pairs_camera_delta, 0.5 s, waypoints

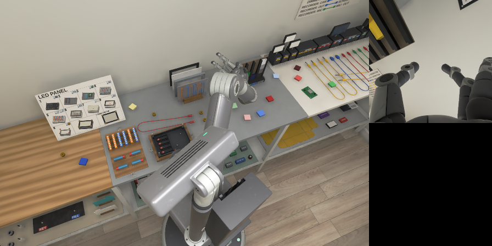R 287 -357 1495, -16 -76 63, -89 -16 -43, 56, tips 0 -41 176, 30 122 159, 0 38 178, -30 124 157. Base. Camera 1334, 0 -54 -84

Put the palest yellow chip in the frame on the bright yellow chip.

position x=-189 y=+38 z=-29 rotation rx=-20.2 ry=-4.6 rz=+26.0 grip=-1 thumb thumb_x=+0 thumb_y=+0 thumb_z=+0 index index_x=+0 index_y=+3 index_z=-3 middle middle_x=+0 middle_y=+0 middle_z=+0 ring ring_x=+0 ring_y=+1 ring_z=-1 | base forward=+0 left=+0 turn_left=+0.0
